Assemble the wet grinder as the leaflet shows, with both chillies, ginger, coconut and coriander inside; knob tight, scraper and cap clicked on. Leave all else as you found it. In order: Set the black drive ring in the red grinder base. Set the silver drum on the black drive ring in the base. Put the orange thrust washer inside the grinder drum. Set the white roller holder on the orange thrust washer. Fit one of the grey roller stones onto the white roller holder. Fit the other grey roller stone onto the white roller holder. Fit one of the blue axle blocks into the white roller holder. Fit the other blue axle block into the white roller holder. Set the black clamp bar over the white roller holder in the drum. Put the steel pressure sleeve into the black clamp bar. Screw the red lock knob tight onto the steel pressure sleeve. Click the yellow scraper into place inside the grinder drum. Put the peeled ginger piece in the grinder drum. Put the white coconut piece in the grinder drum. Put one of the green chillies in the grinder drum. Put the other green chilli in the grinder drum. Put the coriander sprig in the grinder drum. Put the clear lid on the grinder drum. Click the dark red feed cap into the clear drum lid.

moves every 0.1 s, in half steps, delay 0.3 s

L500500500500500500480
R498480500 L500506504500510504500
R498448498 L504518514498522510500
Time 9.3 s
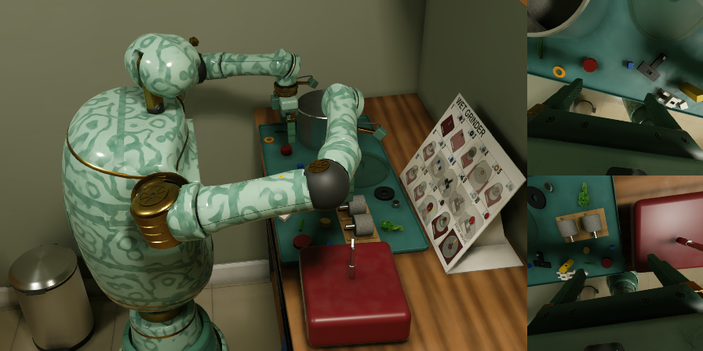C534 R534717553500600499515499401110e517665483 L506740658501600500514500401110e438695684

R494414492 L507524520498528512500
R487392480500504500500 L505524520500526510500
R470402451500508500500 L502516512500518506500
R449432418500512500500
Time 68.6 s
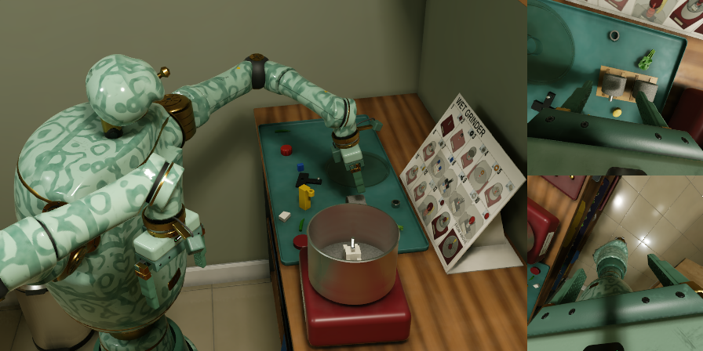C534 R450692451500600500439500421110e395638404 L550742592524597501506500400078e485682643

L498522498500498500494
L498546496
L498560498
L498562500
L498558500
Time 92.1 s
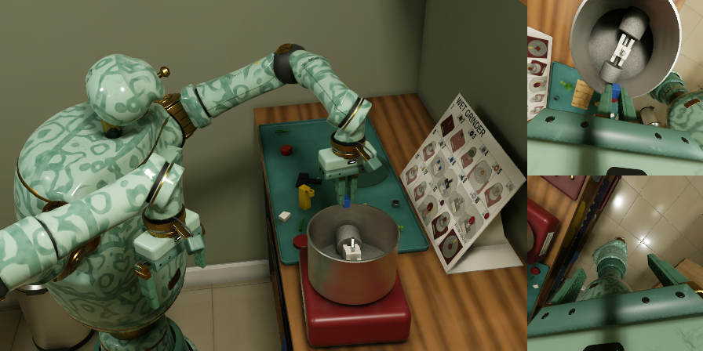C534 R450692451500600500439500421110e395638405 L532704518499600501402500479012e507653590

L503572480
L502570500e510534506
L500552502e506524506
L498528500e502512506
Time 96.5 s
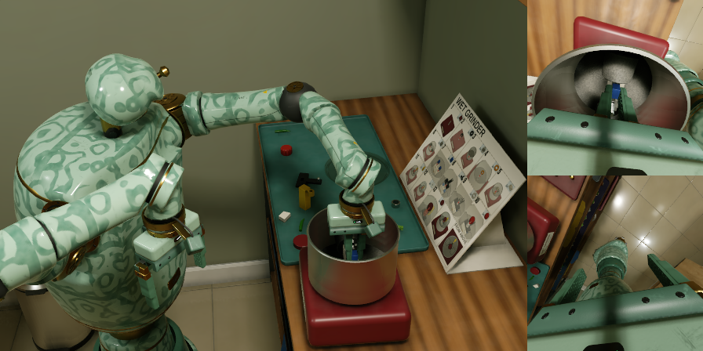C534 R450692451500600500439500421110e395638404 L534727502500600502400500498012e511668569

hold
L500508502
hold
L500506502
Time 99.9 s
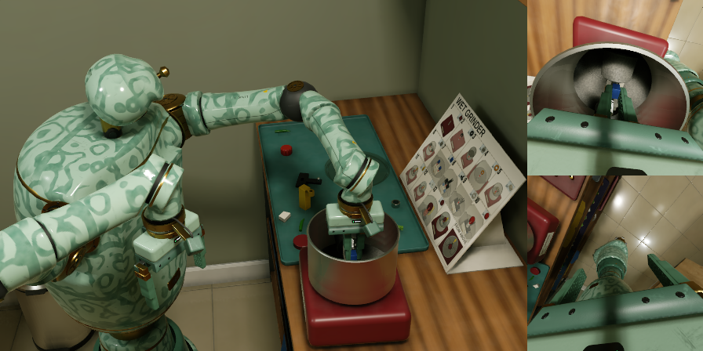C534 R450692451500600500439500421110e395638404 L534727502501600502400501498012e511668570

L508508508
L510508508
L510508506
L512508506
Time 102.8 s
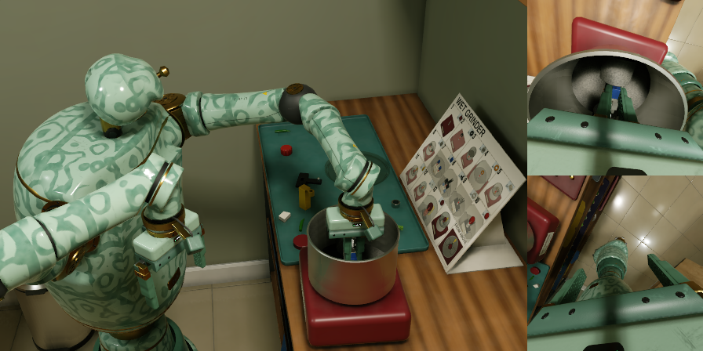C534 R450692451500600500439500421110e395638404 L534728500500600502400500496012e510668568

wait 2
L500506502
L500506500
hold
L498506502
hold
L500506504
hold
L502508502
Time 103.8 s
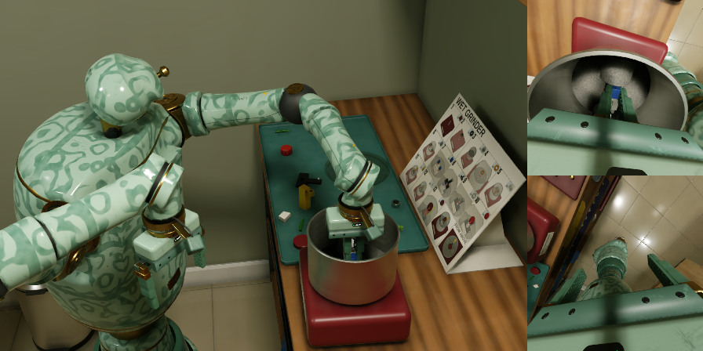C534 R450692451500600500439500421110e395638404 L534728500500600502400500496012e510668568

hold
L502506500
hold
L502506498
L500506496500500500500
L498508498
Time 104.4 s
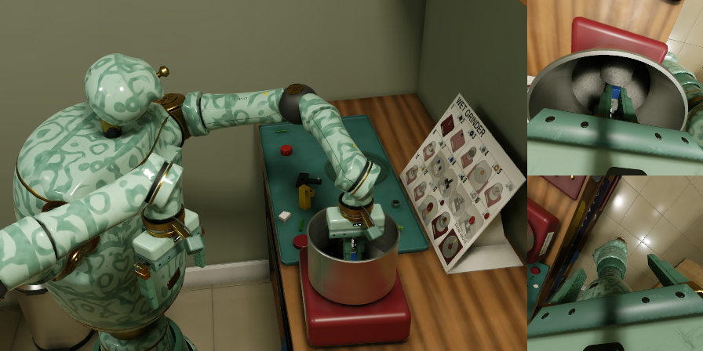C534 R450692451500600500439500421110e395638404 L534728500500600502400500496012e510668568

L496506498
hold
L494506500
L494506502
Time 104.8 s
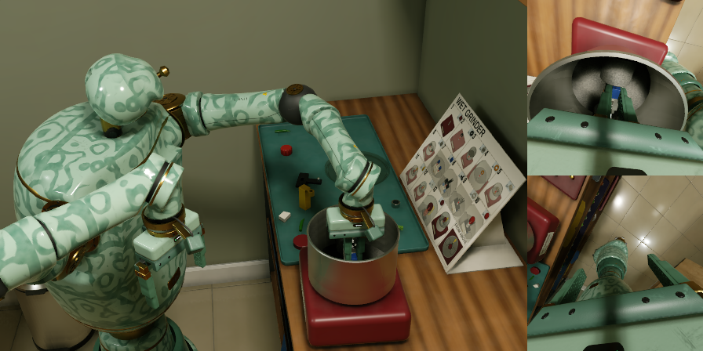C534 R450692451500600500439500421110e395638404 L534728500500600503400500496012e510668568

L494506504
L496506504
L500506504
L502506506
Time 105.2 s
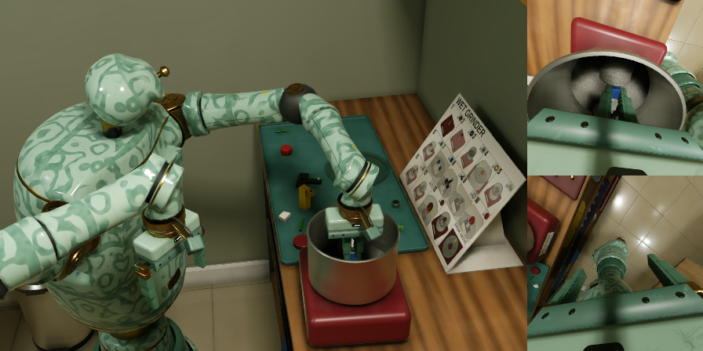C534 R450692451500600500439500421110e395638404 L533728500500600502400500496012e510668568

L504506508
L506508506
L506508504
L506506504
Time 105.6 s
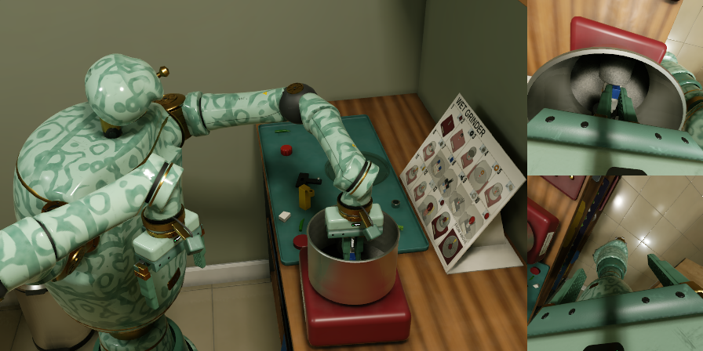C534 R450692451500600500439500421110e395638404 L533727501499600502400500496012e511668569

L506506502
L506508500
L504508498
L502506496
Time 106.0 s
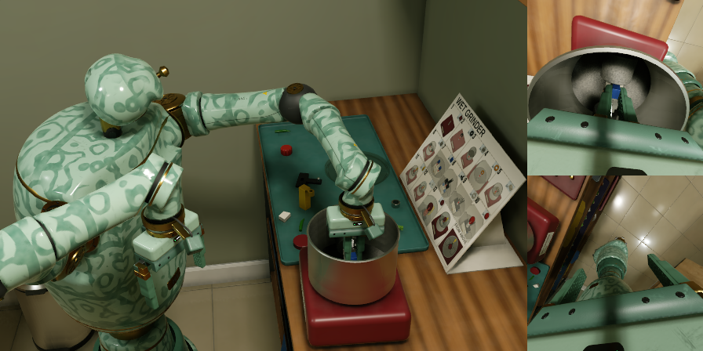C534 R450692451500600500439500421110e395638404 L534727501499600502400499496012e511668569

L502506496
L500506494
L498506496
L498500502
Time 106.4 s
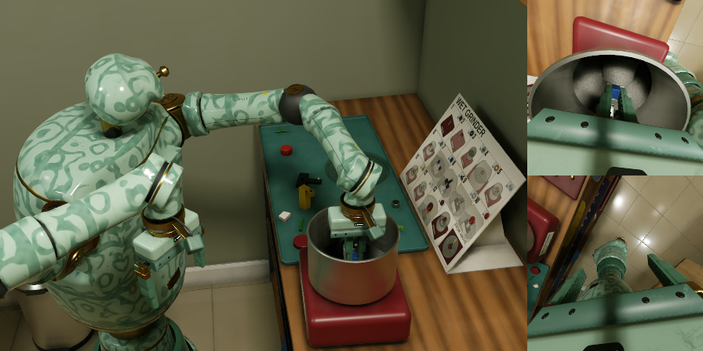C534 R450692451500600500439500421110e395638404 L534728501499600503400499496012e510669568

L498502504
L500504502
L500506500
L498506500
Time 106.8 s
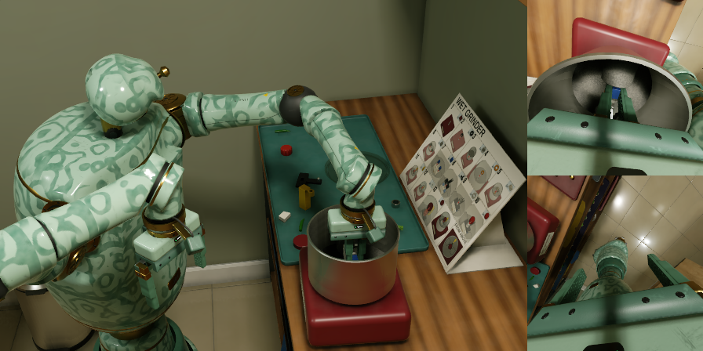C534 R450692451500600500439500421110e395638404 L534729500500600502400500496012e511669568

L498506500
L498506500
L500508500
L498510500
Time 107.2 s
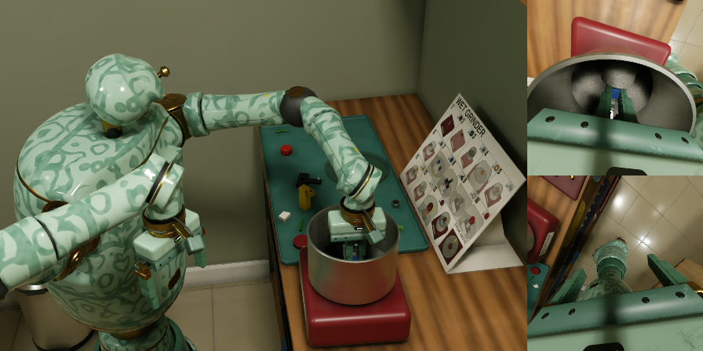C534 R450692451500600500439500421110e395638404 L534730500500600502400500496012e511670568

hold
L500508500
hold
L500506500500500500500
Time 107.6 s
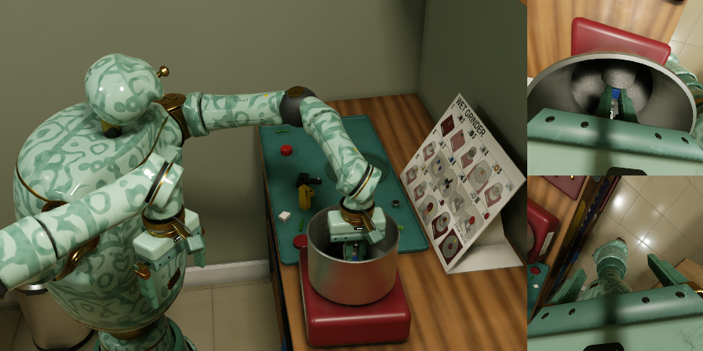C534 R450692451500600500439500421110e395638404 L534730500500600502400500496012e511670568

L500500500
hold
hold
hold
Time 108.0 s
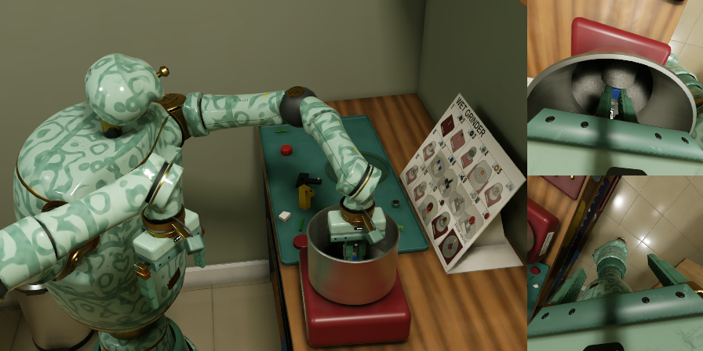C534 R450692451500600500439500421110e395638404 L534730500500600502400500496012e511670568

hold
L500500500500500500510
hold
hold
L500478500
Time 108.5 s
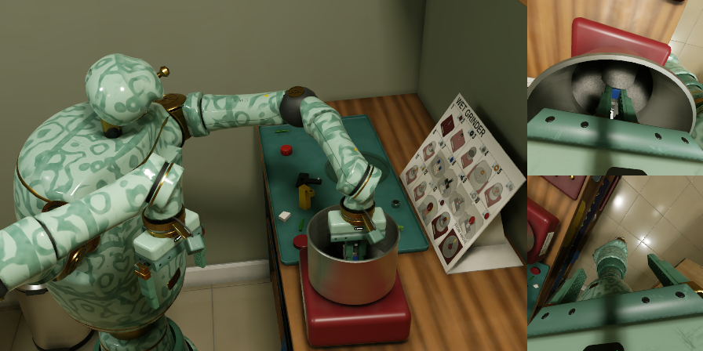C534 R450692451500600500439500421110e395638404 L534730500500600502400500496012e511670568

L500450500
L498416500
L498394502
L495406530
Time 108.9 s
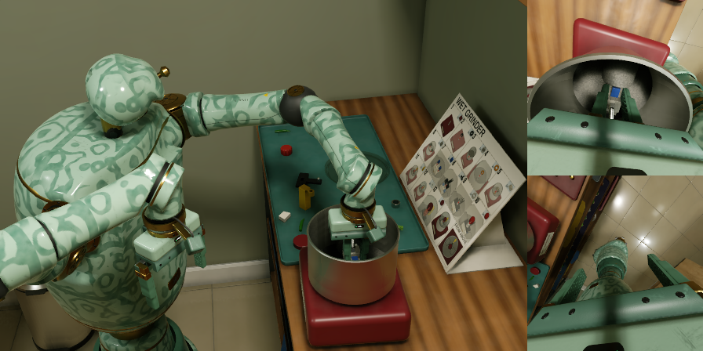C534 R450692451500600500439500421110e395638404 L535727500500600502400500496022e511669568

L488442570500500500515
L486476605498498502500
L484494621498498502508
L480500627500498502500
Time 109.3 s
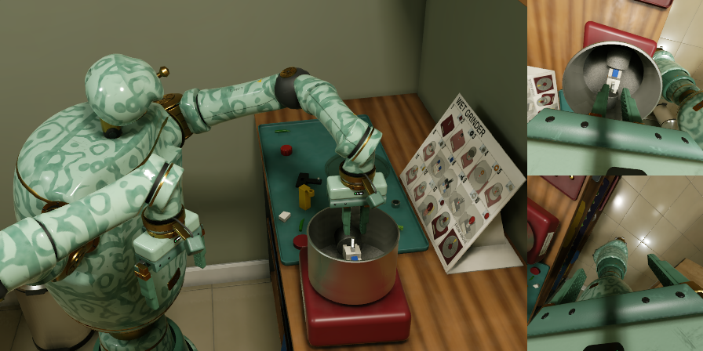C534 R450692451500600500439500421110e395638404 L534708504500600502400500496025e508659569

L478502627500498502500
L480514619500498502500
L484532607
L487564585
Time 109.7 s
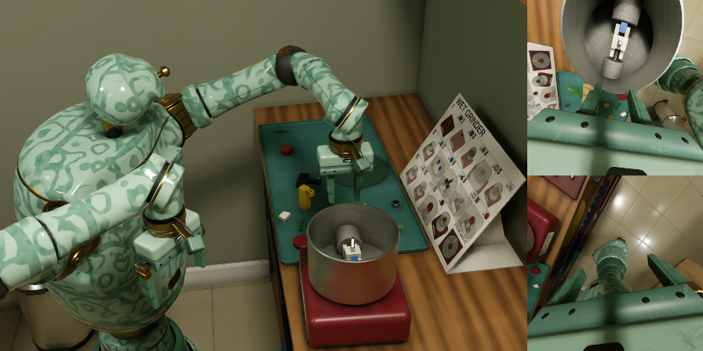C534 R450692451500600500439500421110e395638404 L531706529500600500400501494045e508656594

L490598560
L491618542500498502500
L493622532
L495618524
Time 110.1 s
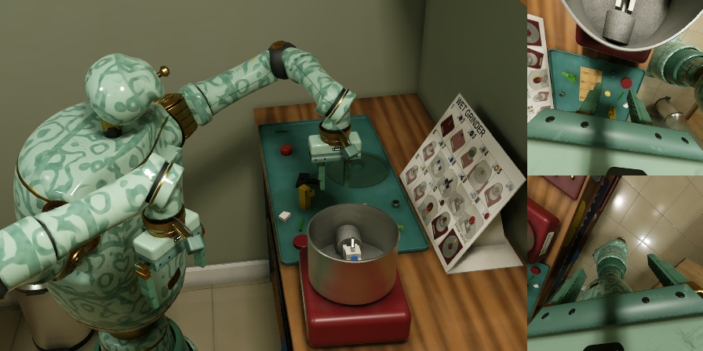C534 R450692451500600500439500421110e395638404 L529716549500600500400500494045e503662616

L497610518
L496586510
L498560506
L498532502500500498500
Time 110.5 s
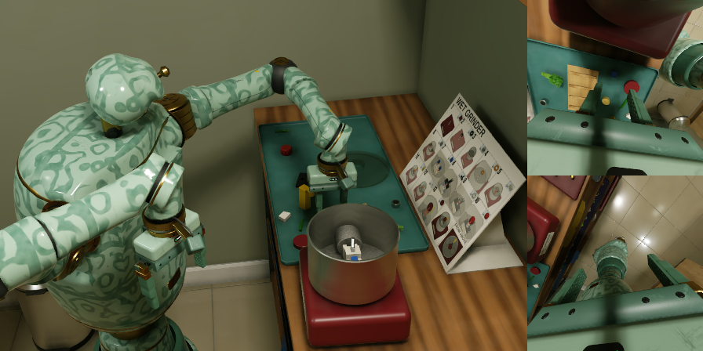C534 R450692451500600500439500421110e395638404 L528741555499600500400499493045e502676623

L498512500
hold
hold
hold
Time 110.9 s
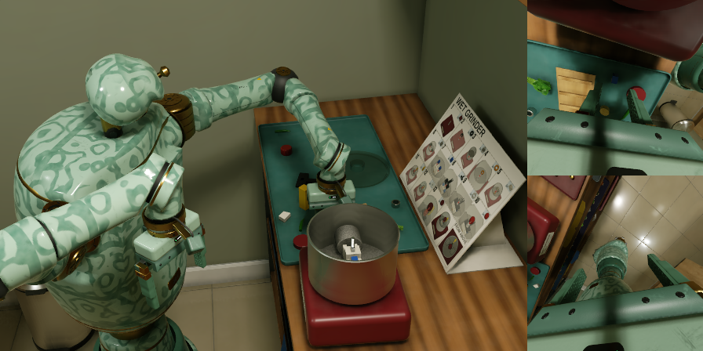C534 R450692451500600500439500421110e395638404 L527752556500600500400500493045e502683623

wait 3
L502520500500500500486e504502494
L502542502
L500552502
L500548502
L500538502
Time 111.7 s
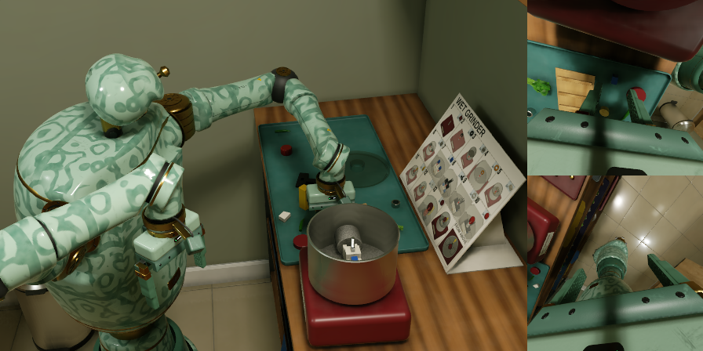C534 R450692451500600500439500421110e395638404 L528754556500600500400500493043e502683623

L500526502
L498512500
hold
hold
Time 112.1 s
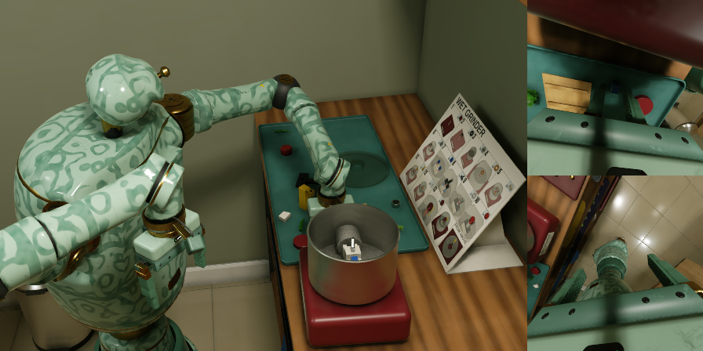C534 R450692451500600500439500421110e395638404 L528764556500600500400500493031e502688622

L500498500500500500475
hold
hold
hold
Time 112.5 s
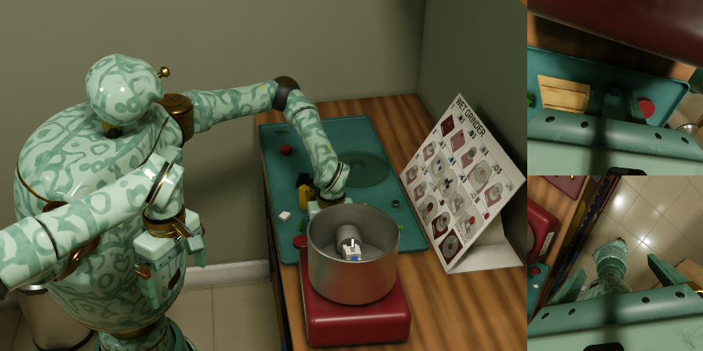C534 R450692451500600500439500421110e395638404 L528766556500600500400500493031e502689621

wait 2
L500472500
L500440498
L500410496
L500390494
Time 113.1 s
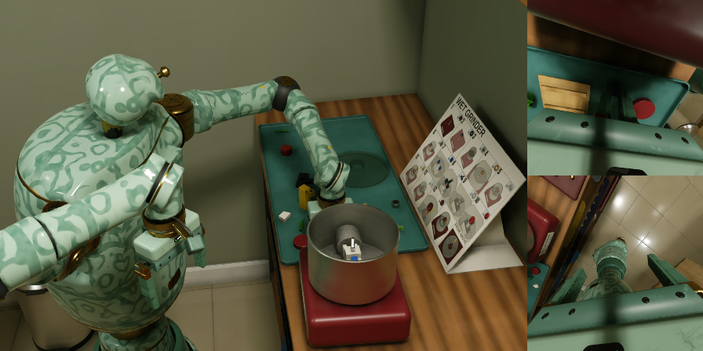C534 R450692451500600500439500421110e395638404 L528765556500600500400500493012e503689621

L500380492
L500378488
L503380480502502502500
L507382468
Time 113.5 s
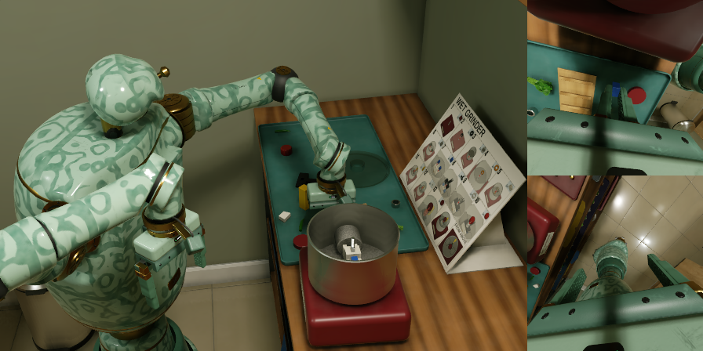C534 R450692451500600500439500421110e395638404 L528748556500600500400500493012e502681623

L508386452500502500500
L510396436500502500500
L513420419500502500500
L517444403500504500500
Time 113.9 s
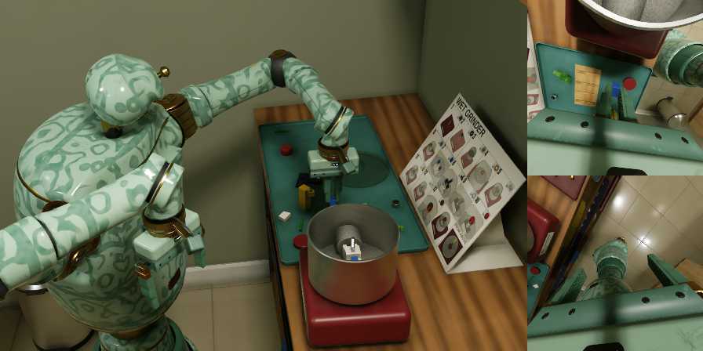C534 R450692451500600500439500421110e395638404 L529723552500600500400500494012e503669620

L518472389
L518492385498504498500
L515514403
L512532430498502498500
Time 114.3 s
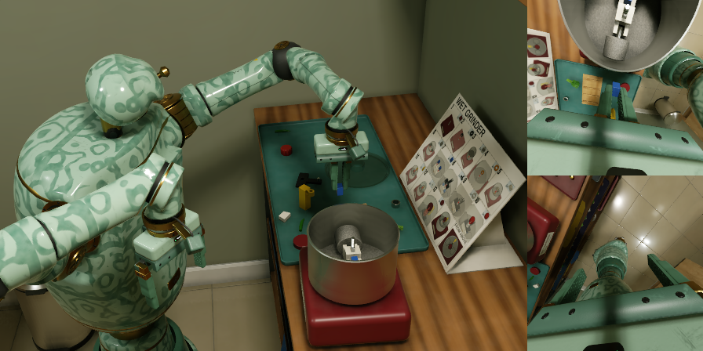C534 R450692451500600500439500421110e395638405 L531706535499600501400499496012e506658603

L507558464e509530468
L502574488e510534494
L500568500e508534508
L500548502e506530508
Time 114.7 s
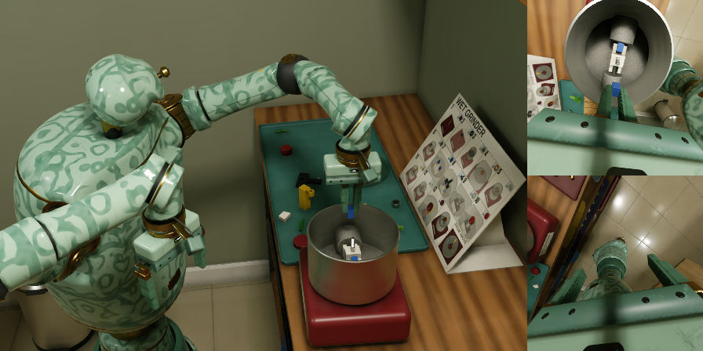C534 R450692451500600500439500421110e395638404 L534707515499600501400499498012e509658583

L500524502500500500500
hold
hold
hold
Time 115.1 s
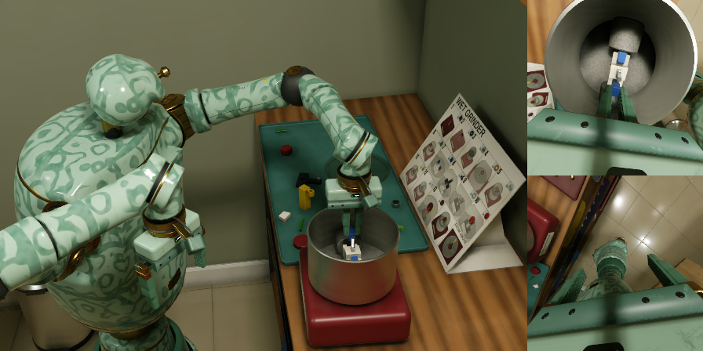C534 R450692451500600500439500421110e395638404 L534720513500600500400500498012e511665583

L498500500
L498504500500498500500
L498508502498496500500
L498510502
L500510500
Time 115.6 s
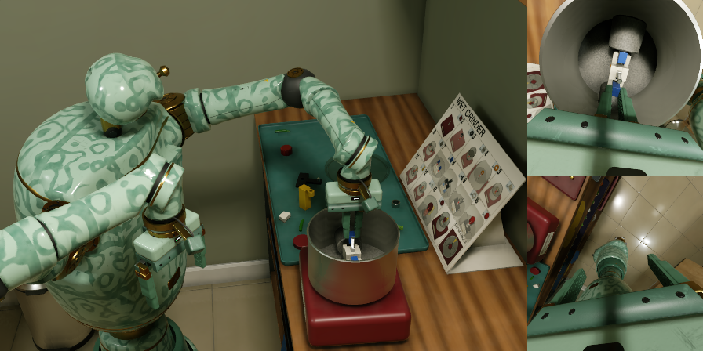C534 R450692451500600500439500421110e395638404 L534722513500600500400500498012e511665583

L500510500
L498510500
L498510500
L500510502
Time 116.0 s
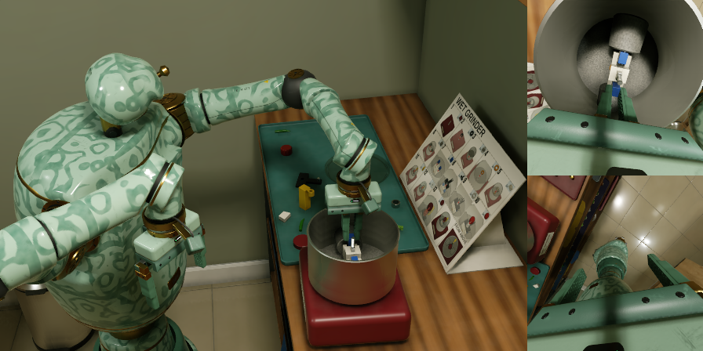C534 R450692451500600500439500421110e395638404 L534724513500600499400499496012e512667583

L500510500
L498510500
L498514500
L500500500
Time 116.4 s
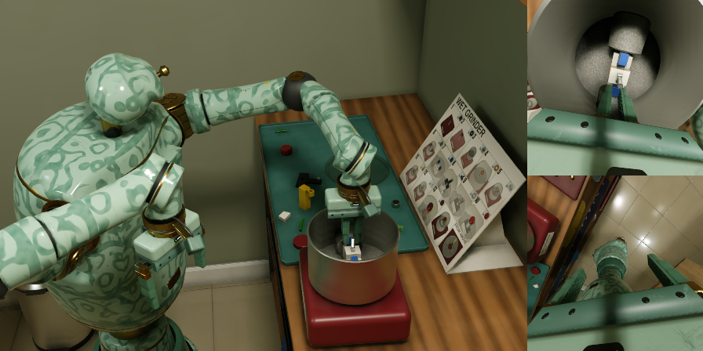C534 R450692451500600500439500421110e395638404 L534726513499600499400499496012e512668583

hold
hold
hold
hold
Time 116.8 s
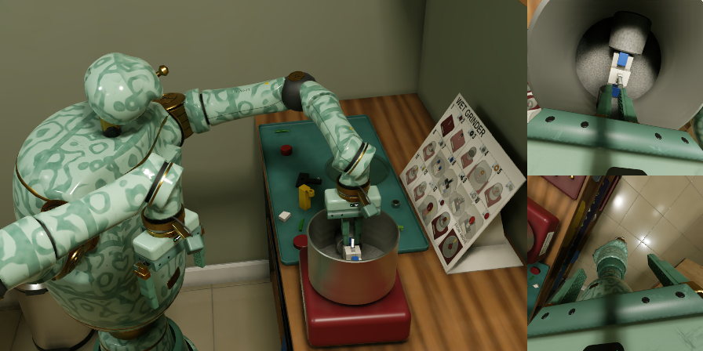C534 R450692451500600500439500421110e395638404 L534726513500600499400500496012e512668583

L498500500
hold
L498504502
L498506502
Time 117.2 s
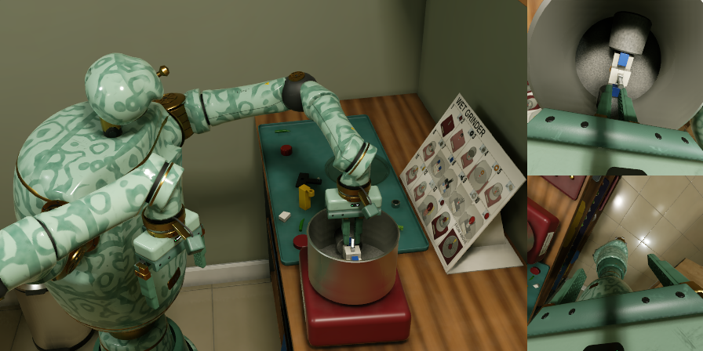C534 R450692451500600500439500421110e395638404 L535726513500600499400500496012e512668583

L500506500
L502504500
hold
L500506502
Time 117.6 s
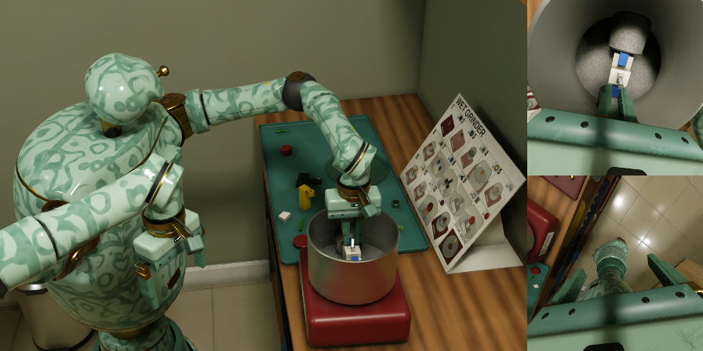C534 R450692451500600500439500421110e395638404 L534726513500600499400500496012e512668584

L494506502
L492506500
hold
L498500500
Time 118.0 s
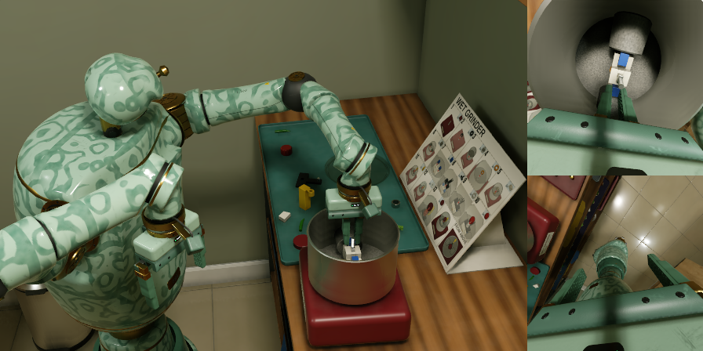C534 R450692451500600500439500421110e395638404 L535726513500600499400500496012e512668583

L500498500
L502498502
hold
hold
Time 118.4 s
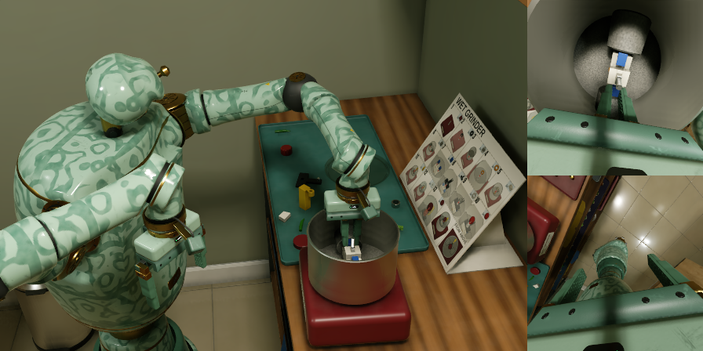C534 R450692451500600500439500421110e395638404 L534727513500600499400500496012e512669583

L500498500
hold
L498500500
L498504500
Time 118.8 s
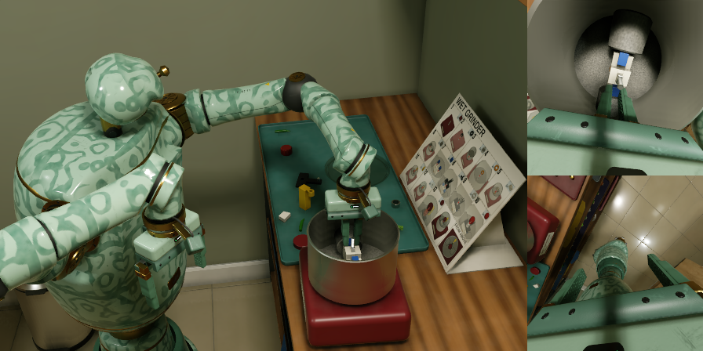C534 R450692451500600500439500421110e395638404 L534727513499600499400499496012e512669583

L500508500
L500508500
L500508500
L498508500
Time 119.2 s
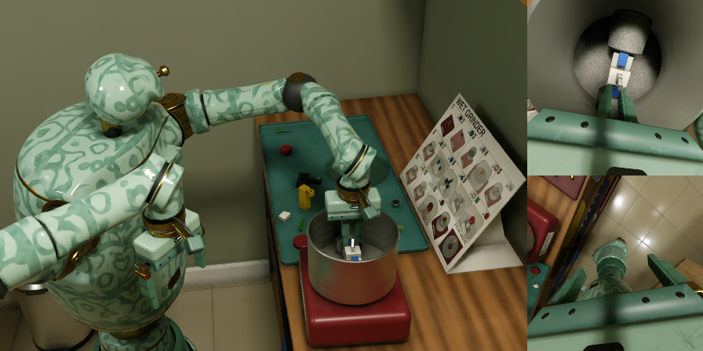C534 R450692451500600500439500421110e395638404 L534727513499600499400499496012e512669583

L498512502
L500500500
L500498502
hold
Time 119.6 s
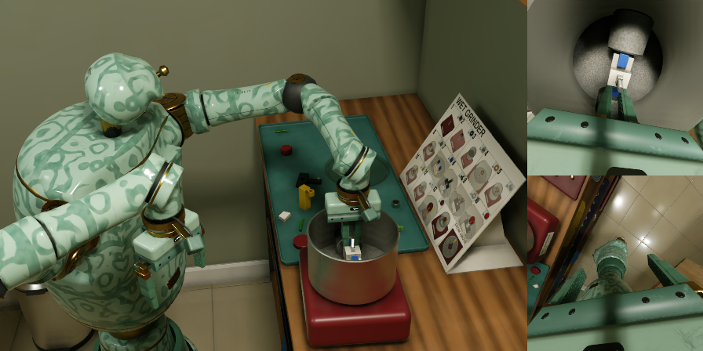C534 R450692451500600500439500421110e395638404 L534728513500600499400500496012e512670583

hold
hold
hold
L500500500500500500510
hold
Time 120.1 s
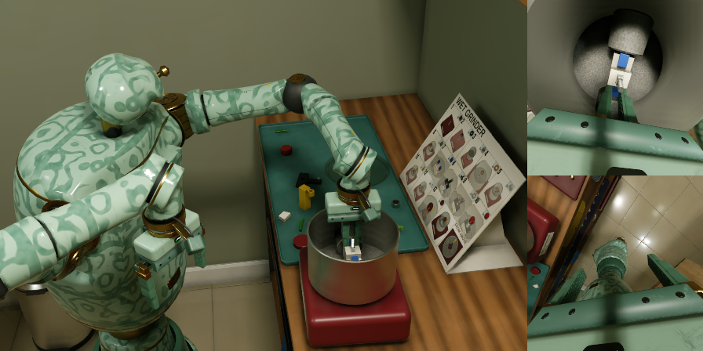C534 R450692451500600500439500421110e395638404 L534728513499600499400499496012e512670583

hold
hold
L498494500
L498470500
L498438500
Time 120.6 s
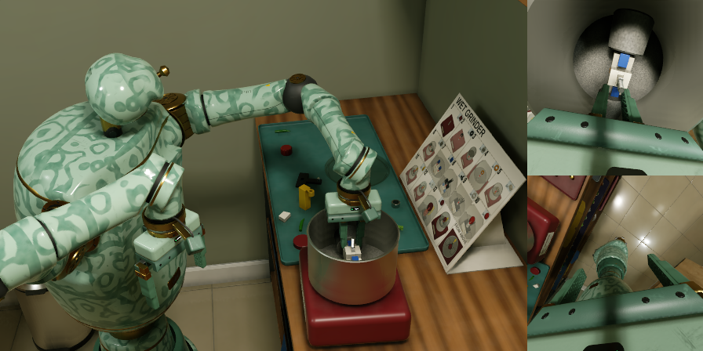C534 R450692451500600500439500421110e395638404 L534728513499600499400499496022e512670583

L498406500
L498392508500498500500
L492422548500486500500
L483462593500472500520
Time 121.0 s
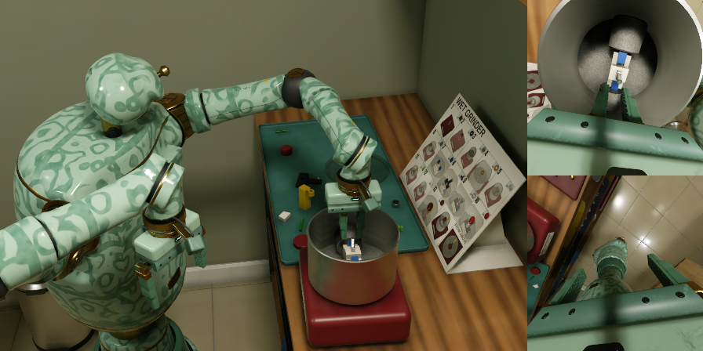C534 R450692451500600500439500421110e395638404 L534720513500600499400500496022e511666583

L480490621500464502500
L478498627502462502540
L476504627502460502540
L476510625502462502528
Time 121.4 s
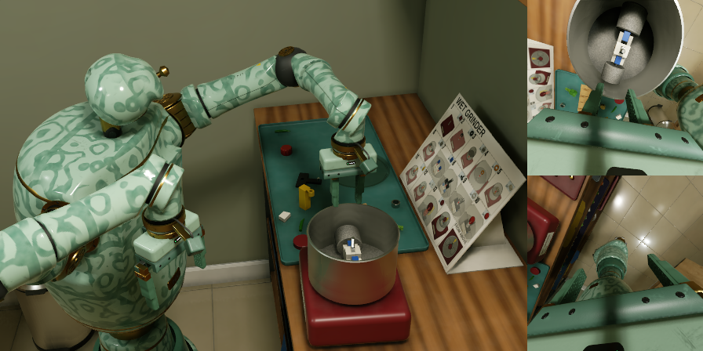C534 R450692451500600500439500421110e395638404 L532706526501600499401500483042e508656592

L476528621502464502500
L478548617502464502500
L478558615502464502500
L478558615502466502500
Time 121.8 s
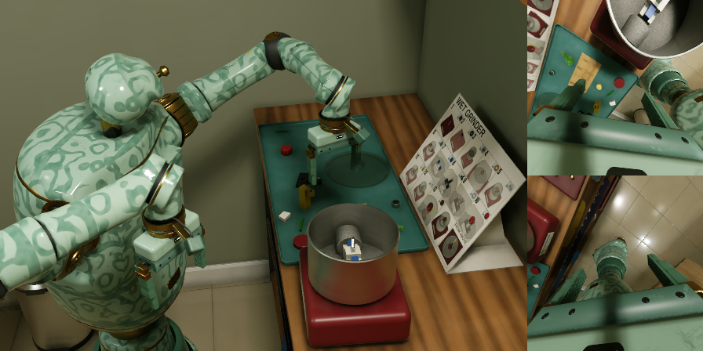C534 R450692451500600500439501421110e395638404 L528707552501600499410500457100e501657617

L478558615502466502500
L478560615500464502500
L480560615500464502500
L480558615502466500500
